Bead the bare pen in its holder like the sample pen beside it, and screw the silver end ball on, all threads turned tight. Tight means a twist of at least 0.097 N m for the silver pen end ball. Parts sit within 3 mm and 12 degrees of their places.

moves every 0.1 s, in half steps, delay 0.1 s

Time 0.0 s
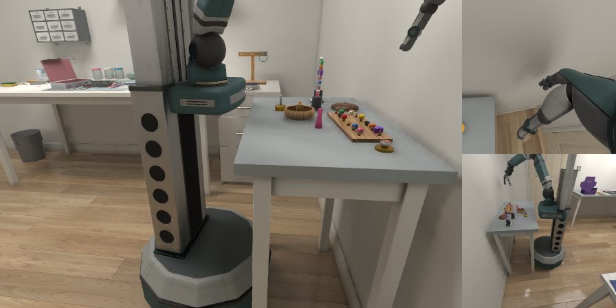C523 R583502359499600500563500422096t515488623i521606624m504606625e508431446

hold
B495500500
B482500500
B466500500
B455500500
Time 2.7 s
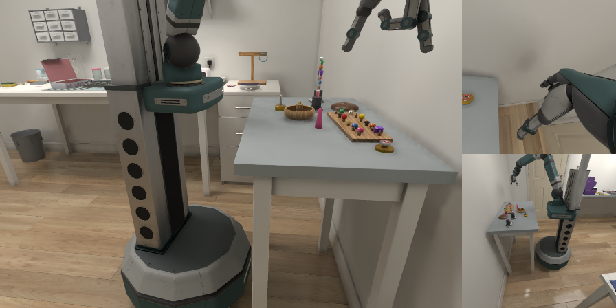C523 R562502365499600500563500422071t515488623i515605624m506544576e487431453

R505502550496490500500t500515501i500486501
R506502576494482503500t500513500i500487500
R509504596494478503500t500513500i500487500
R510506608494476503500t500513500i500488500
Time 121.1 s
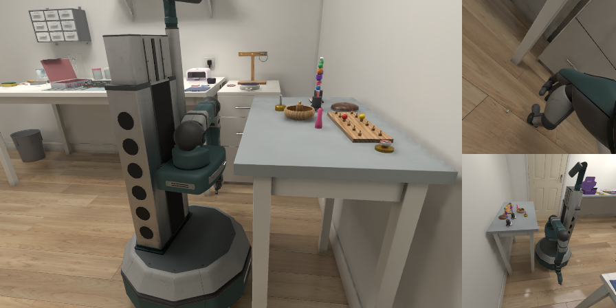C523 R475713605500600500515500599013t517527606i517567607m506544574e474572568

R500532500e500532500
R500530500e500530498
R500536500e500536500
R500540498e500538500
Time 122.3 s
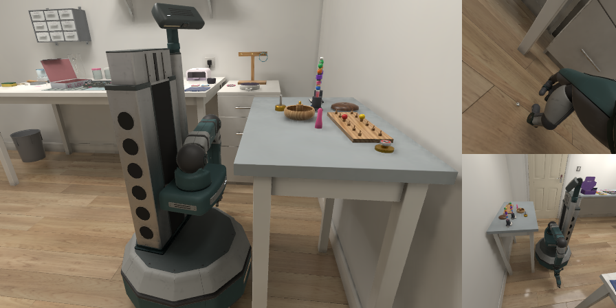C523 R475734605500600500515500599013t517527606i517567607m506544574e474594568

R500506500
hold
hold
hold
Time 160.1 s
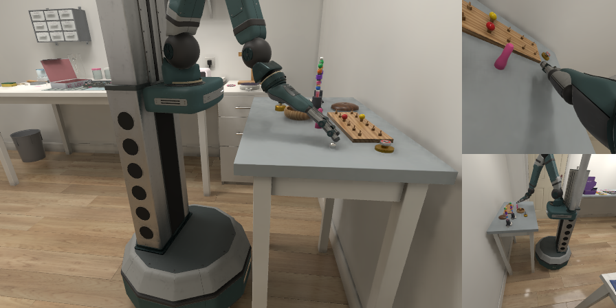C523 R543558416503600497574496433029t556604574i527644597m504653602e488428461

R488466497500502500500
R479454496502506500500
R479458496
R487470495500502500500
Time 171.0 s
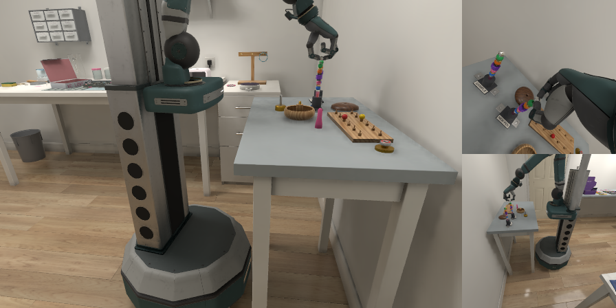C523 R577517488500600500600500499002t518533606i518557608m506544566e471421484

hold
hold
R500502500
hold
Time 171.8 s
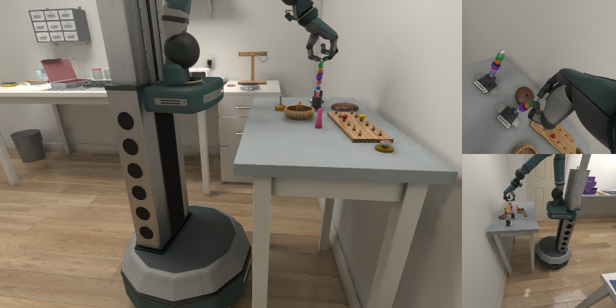C523 R577518488500600500600500499003t519532607i518557608m506544566e472421484

Rt499501499
hold
hold
R498502500
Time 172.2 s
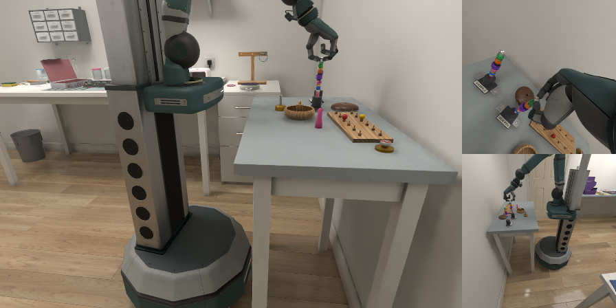C523 R577518488500600500600500499003t518532607i518557608m506544566e472421484

hold
R500502500
hold
R500502500
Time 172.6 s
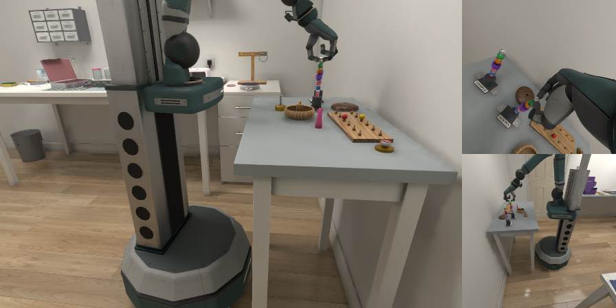C523 R577519488500600500600500499003t518532607i518557608m506544566e472421484

hold
hold
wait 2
R500500498
R502502498
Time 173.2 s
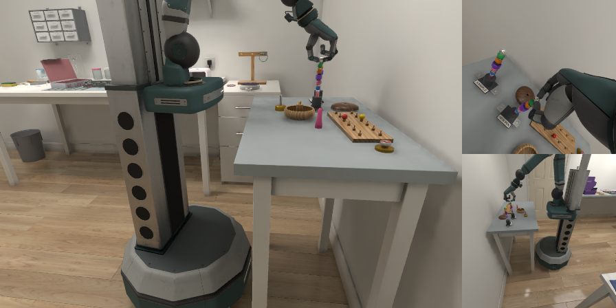C523 R577519488500600500600500499003t518532607i518557608m506544566e472421484

hold
R500500500
hold
hold
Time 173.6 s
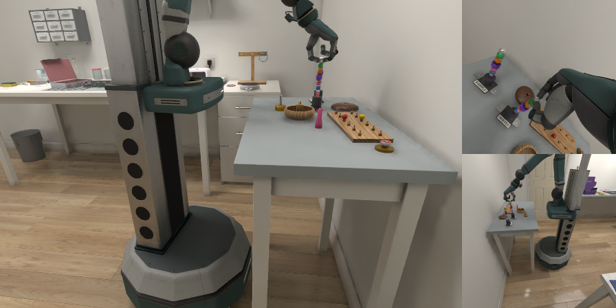C523 R577519487500600500600500499003t518532607i518557608m506544566e472421484

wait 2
Rt499499504i499502505
Rt500488513i497517516m500500502
Rt498471517i495537517m500499505
Rt497461512i498540510m500500506
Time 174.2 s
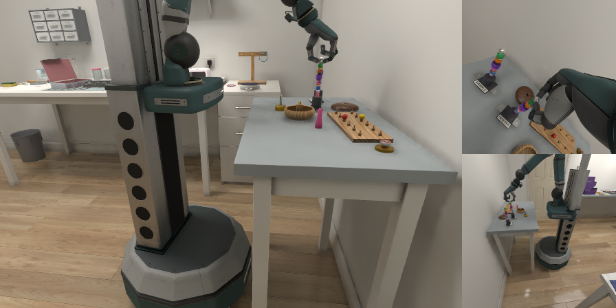C523 R577519487500600500600500499008t518529612i517562615m506544567e472421484

Rt499471505i501530500m500500506
Rt499484499
Rt500493498i501506498
Rt499496499
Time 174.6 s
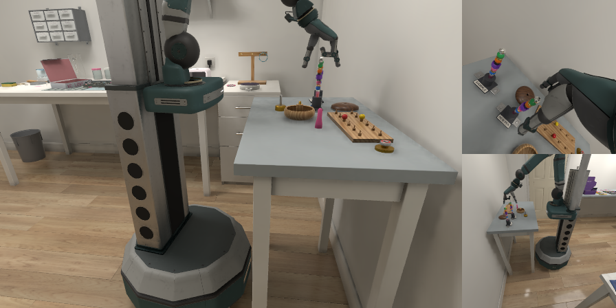C523 R577519487500600500600500499067t516492624i515604624m506544574e472421484

hold
Rt499509501i499491502
R500496500t500516501i499482502
R500492502t500515501i500483501
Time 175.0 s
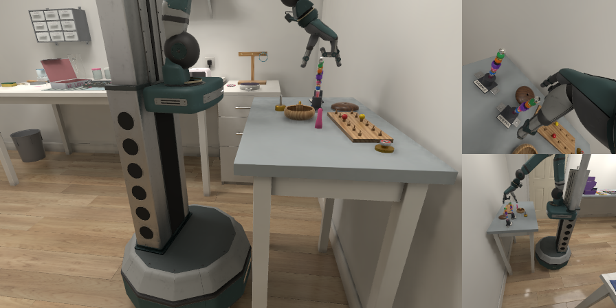C523 R577519487500600500600500499069t515490624i515604624m506544574e472421484

R500488502500498500500t500512500i500488500
R498486504t500513500i500489500
R498486504t500513500i500488500
R500488502t500512500i500488500
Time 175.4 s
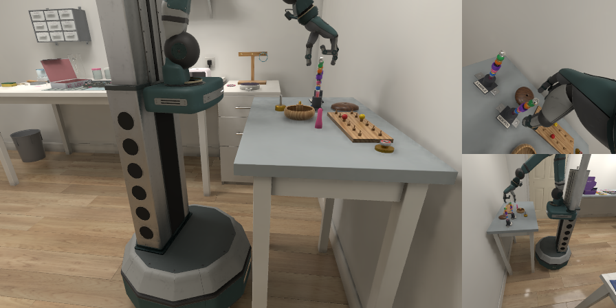C523 R577517488500600500600500500040t515508624i515584625m506544574e471421484

Rt500510500i500488500
Rt500509500i500495500
Rt500508500i500494500
Rt500501499i500495499
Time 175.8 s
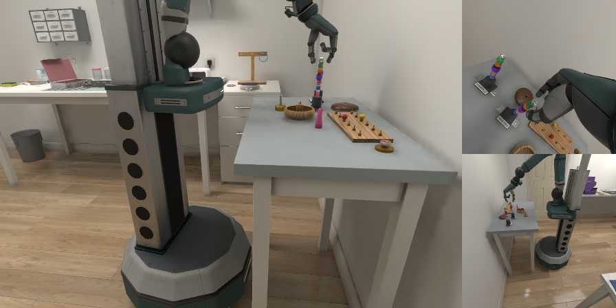C523 R577515488500600500600500500020t515522625i515570626m506544574e470421484

Rt501502499i501492499m500500497
Rt500501500i500498500m500499500
Rt500505499i500497499m500500498
Rt500501500i500503500m500500502
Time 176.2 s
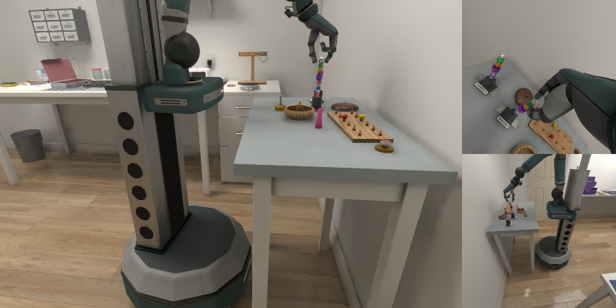C523 R577515488500600500600500500013t515525624i516564625m506544573e470421484

Ri500502500
Rt500499501
hold
hold
hold
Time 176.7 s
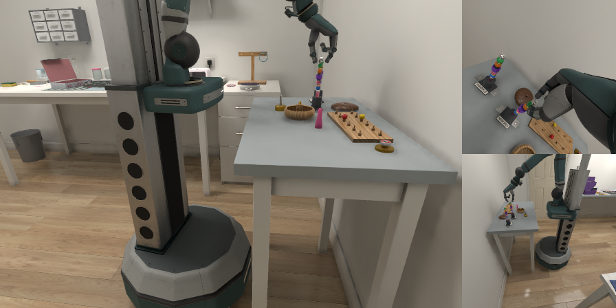C523 R577515488500600500600500500013t515527625i516566625m506544574e470421484

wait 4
Rt500506500i500497501
hold
Rt500506500i500496500
Rt500505500i500494500
Rt500505500i500494500
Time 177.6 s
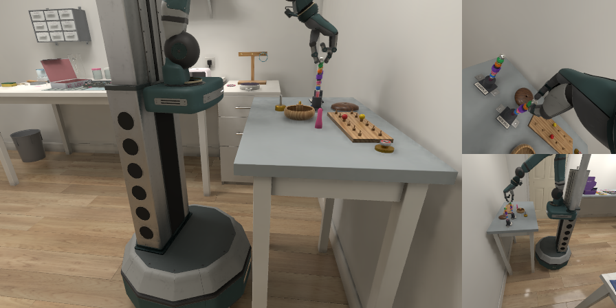C523 R577515488500600500600500500005t515533625i516563626m506544574e470421484

Rt500505500i500494500
Rt500503499i500497499
Rt500506498i501494498m500500497
R498500500
R496500498t500508498i501492498m500500497
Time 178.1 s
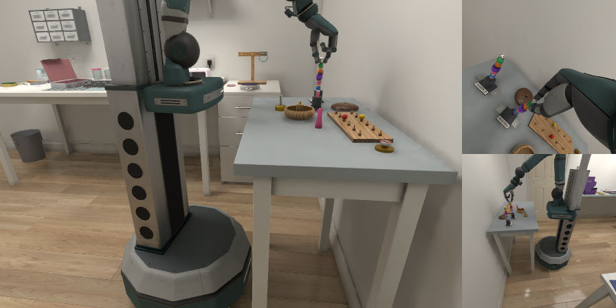C523 R577515488500600500600500500002t515535625i516560626m506544573e470421484

Rt501507498m500500497
R498500498
Rm500500497
hold
Rm500500497
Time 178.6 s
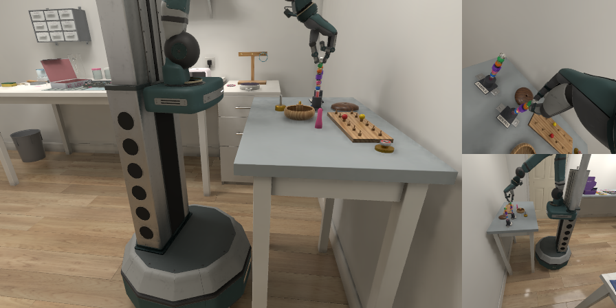C523 R576515488500600500600500500002t515535625i516559626m507544569e469421484

Rt500502499i500498499m500500502
Rt500496500i500504500m500500504
Rt498496500i501505500m500500505
Rt495498500i505503500m500500504
Rt490501500i509499500
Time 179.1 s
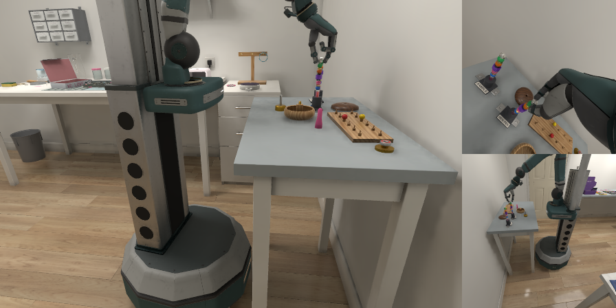C523 R576515488500600500600500500007t514531625i516563626m507544572e469421484

Rt489505500i510495500m500501502
Rt492506500i507494500
Rt499507500i502494500m500501502
Rt504508500i497493499
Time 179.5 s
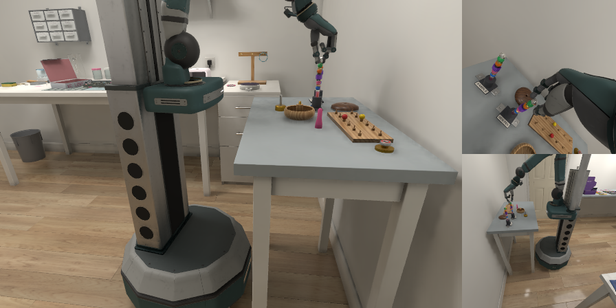C523 R576515488500600500600500500001t503535625i527558626m507545575e469421484

Rt507508499i496492498
Rt506504500i496495499
Rt506503499i497496499
Rt506503499i497496498m500500501
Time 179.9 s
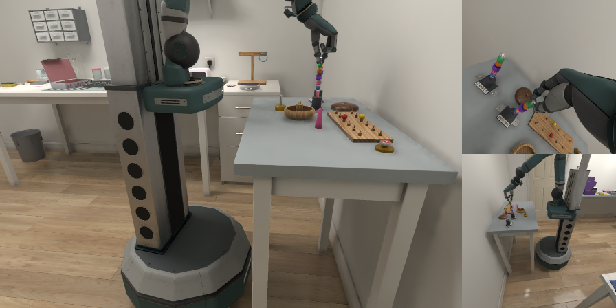C523 R576515488500600500600500500000t506539625i524556626m507545576e469421484

Rt507503499i497496498
Rt508503499i496497498
Rt509504498i496496498
Rt509505498i496496498
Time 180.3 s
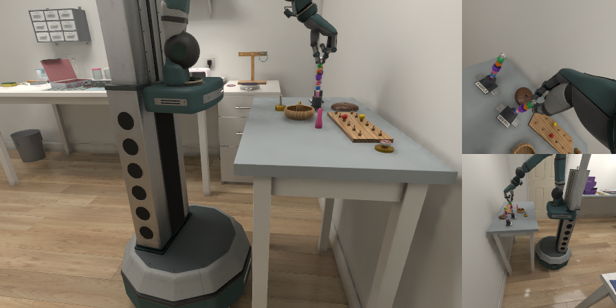C523 R576515488500600500600500500000t509536625i520557626m507545577e469421484

Ri497495498
Rt506506499
Rt503499500i499501500
Rt502496500i499504500
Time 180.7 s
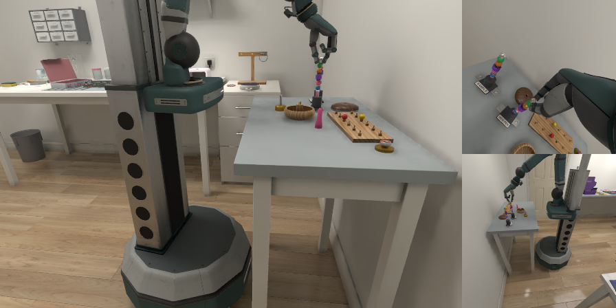C523 R576515488500600500600500500001t515535625i516559626m507545577e469421484

Rt501495500i499505500
Rt497496500i502503500
Rt492500500i508500500
Rt488504500i511496500
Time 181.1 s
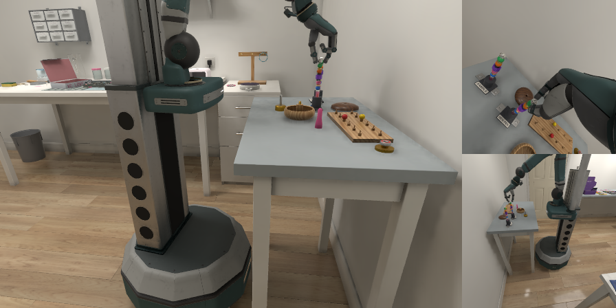C523 R576515488500600500600500500008t514530625i517563626m507545577e469421484

Rt489506500i510495500
Rt495507500i504494500
Rt502507499i499493499
Rt506508499i496492498
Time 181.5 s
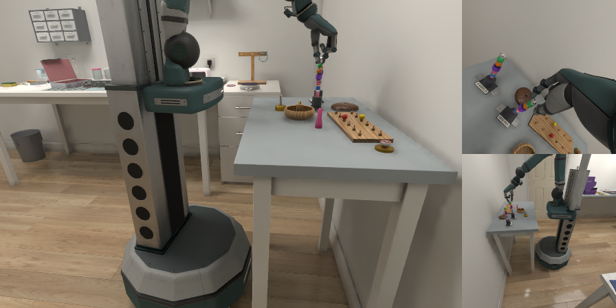C523 R576515488500600500600500500000t503536625i527557626m507545577e469421484

Rt507505500i496494499
Ri497496499
Rt506503500i497497499
Rt507503499i497497498
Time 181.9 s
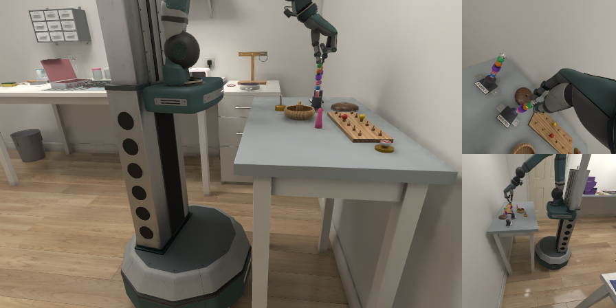C523 R576515488500600500600500500000t506539625i524555626m507545577e469421484

Rt507503498i496497498
Rt508503498i496497498
Rt508504498i496496498
Rt508505499i496495499
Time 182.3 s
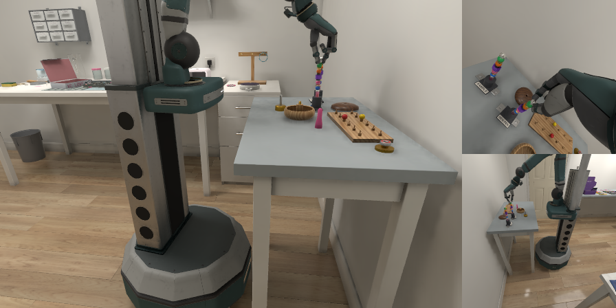C523 R576515488500600500600500500000t510536625i520557626m507545577e469421484

hold
Rt504498500i498502500
Rt503495500i499505500
Rt503493500i499507500
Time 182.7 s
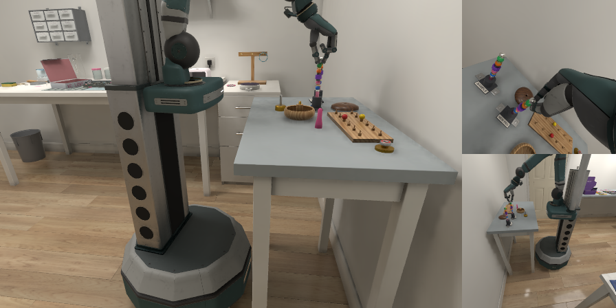C523 R576515488500600500600500500001t514536625i516558626m507545577e469421484

Rt500495500i501505500
Rt494498500i506502500
Rt489503500i510498500
Rt488506500i511495500
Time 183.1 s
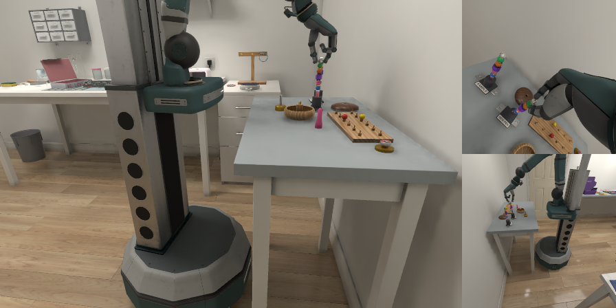C523 R576515488500600500600500500009t512530625i519563626m507545577e469421484

Rt492507500i506494500
Rt499507500i501493500
Rt505508500i497492499
Rt507508499i496492498
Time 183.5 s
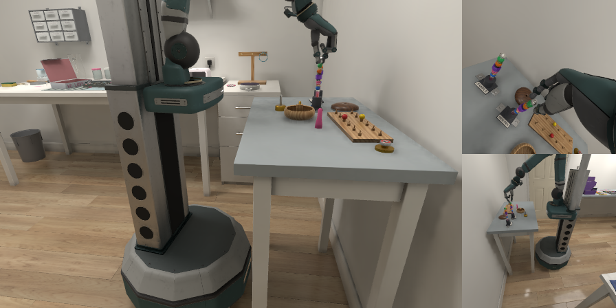C523 R576515488500600500600500500000t504538625i527556626m507545577e469421484

Rt506504500i496496499
hold
Rt506502499i497497498
Rt507503499i497496498
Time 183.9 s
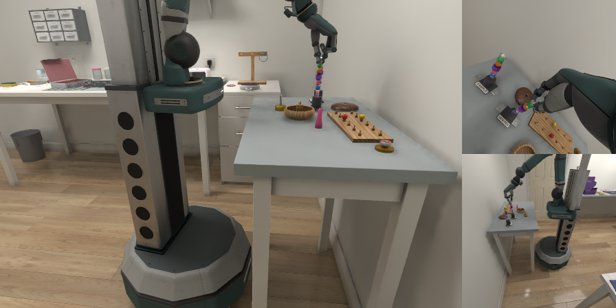C523 R576515488500600500600500500000t506539625i523556627m507545577e469421484

Rt508503498i496496498
Rt508504498i495496498
Rt509504498i496496498
Ri497495498
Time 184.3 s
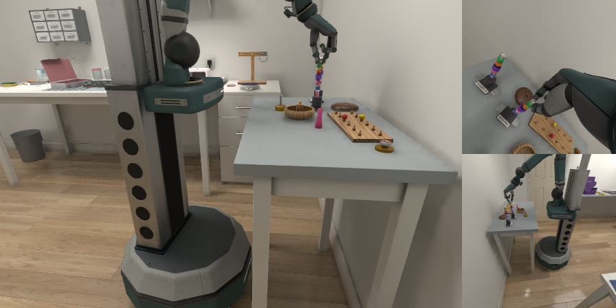C523 R576515488500600500600500500000t511536624i518557626m507545577e469421484

Rt506505499
Rt503497501i499504501
Rt502493501i499507501
hold
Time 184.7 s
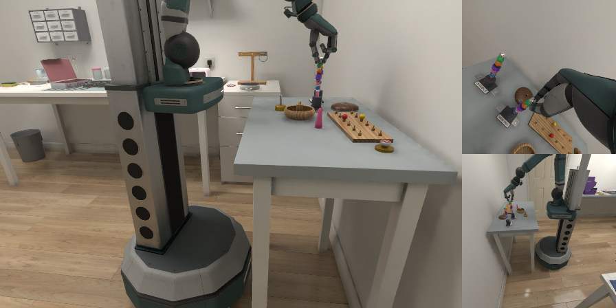C523 R576515488500600500600500500001t515535625i516559626m507545577e469421484

Rt496496500i503503500
Rt491501500i509499500
Rt488505500i512496500
Rt491507500i509494500
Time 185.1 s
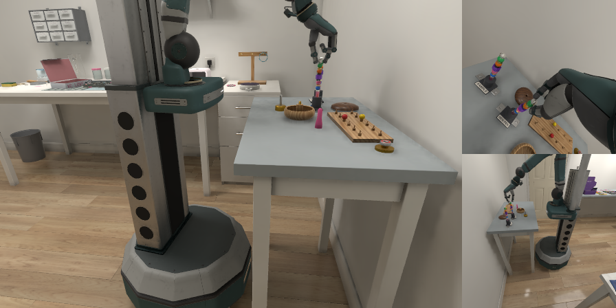C523 R576515488500600500600500500008t510531625i521563626m507545577e469421484

Rt497507499i503494499
Rt503508499i498493499
Rt506508499i496492498
Rt506504500i496495499
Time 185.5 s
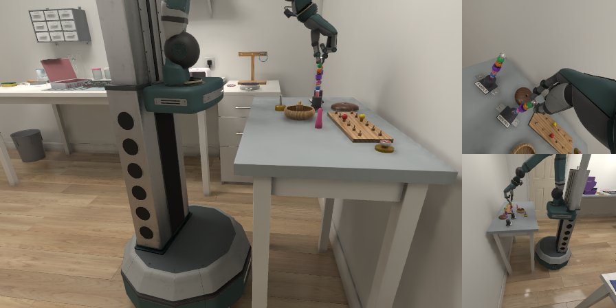C523 R576515488500600500600500500000t505539625i526555626m507545577e469421484

hold
Rt506503500i497497499
Rt506503499i496497498
Rt507503498i496497498
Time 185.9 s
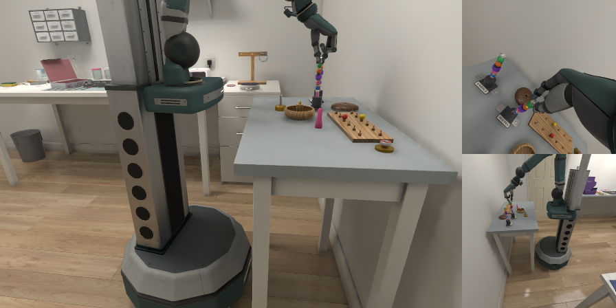C523 R576515488500600500600500500000t507538625i523556626m507545577e469421484

Rt508503498i496496498
Rt508504498i496496498
Rt508505499
Ri498495499
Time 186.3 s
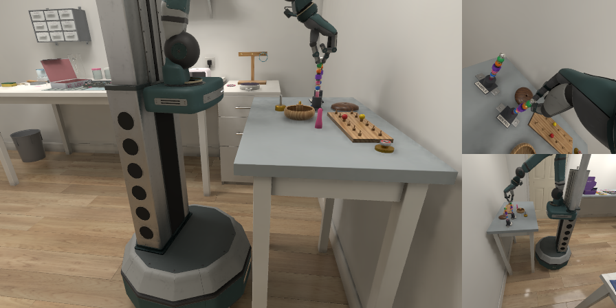C523 R576515488500600500600500500000t512537624i518557626m507545577e469421484

Rt504498501i499502501
Rt503494500i499506500
Rt502493500i499507500
Rt498495500i501505500
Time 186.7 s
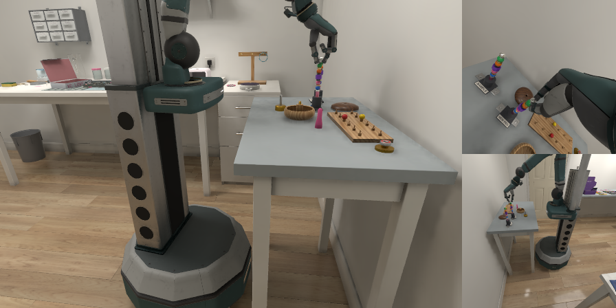C523 R576515488500600500600500500004t515533625i516561626m507545577e469421484

Rt493499500i507501500
Rt489503500i511497500
Rt489506500i510494500
Rt494507500i505494500
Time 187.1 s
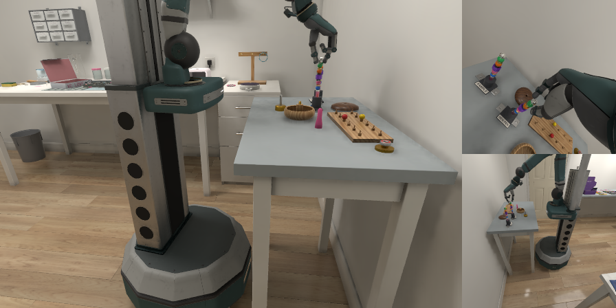C523 R576515488500600500600500500006t507532625i524562626m507545577e469421484

Rt501508499i500493499
Rt505508499i496492498
Rt506507499i496493498
Rt506503500i497496499
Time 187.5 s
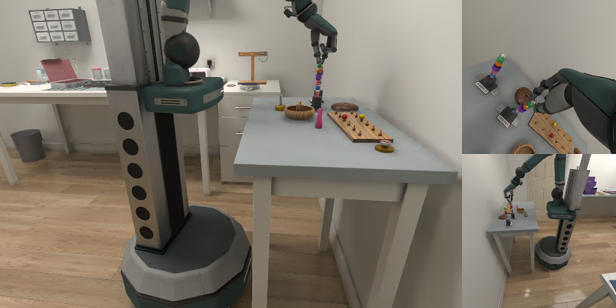C523 R576515488500600500600500500000t505539624i525555625m507545577e469421484

hold
hold
Ri498496499
Ri497496499
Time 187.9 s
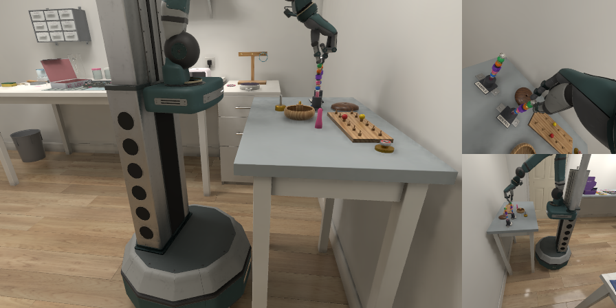C523 R576515488500600500600500500000t507539625i524556626m507545577e469421484

Rt505503499
Rt506503499
hold
Ri498496498
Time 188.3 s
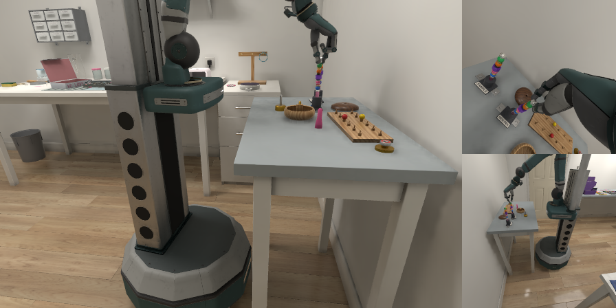C523 R576515488500600500600500500000t508537625i522557626m507545577e469421484

Rt499498500i501502500
Rt498496500i503504500
Rt497497500
Rt497499500i503501500
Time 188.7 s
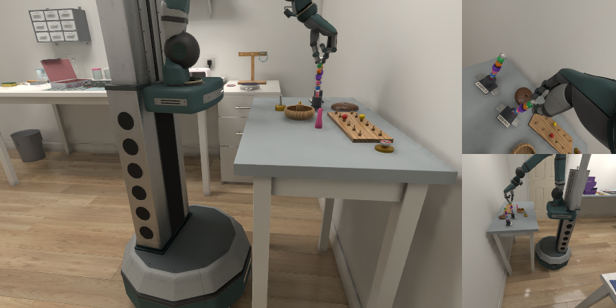C523 R576515488500600500600500500002t507535625i523559626m507545577e469421484

Rt496501500i503499500
Rt496502500i503498500
Rt498503500i502497500
Rt502505500i500496499
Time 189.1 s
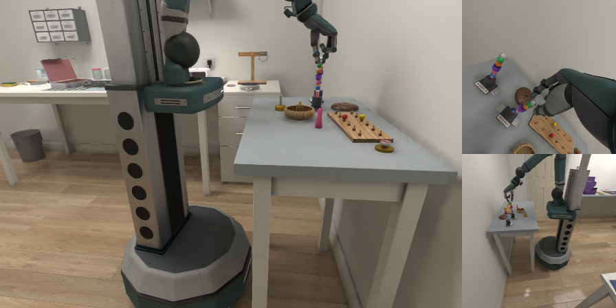C523 R576515488500600500600500500002t502535625i527559626m507545577e469421484

Rt505507500i496493499
Rt507507499i495493498
Rt506504500i496495499
Ri498496499
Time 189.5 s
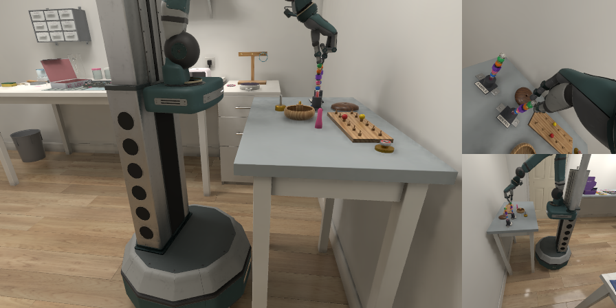C523 R576515488500600500600500500000t505540625i524555626m507545577e469421484

Ri499497499
hold
hold
Rt505503499
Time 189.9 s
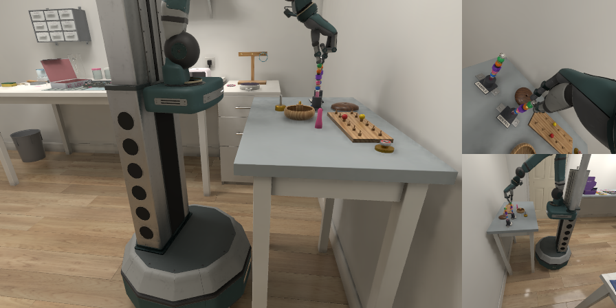C523 R576515488500600500600500500000t506539625i524555626m507545577e469421484

hold
hold
Ri498496499
Rt503504499i499496498
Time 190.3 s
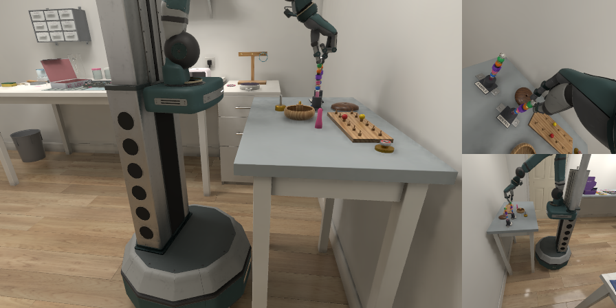C523 R576515488500600500600500500000t506538625i524556626m507545577e469421484

Rt500501500i501499499
Rt497498500i504502499
Rt497497500i503503500
Rt500495500i499505500
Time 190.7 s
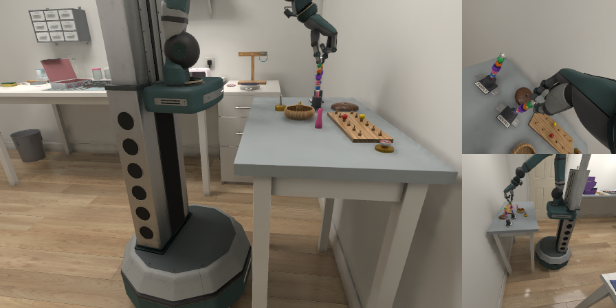C523 R576515488500600500600500500000t505538624i526557626m507545577e469421484

Rt506494500i494506500
Rt510494500i491505500
Rt501500500i499500500
Rt499500500i499500500m500500499
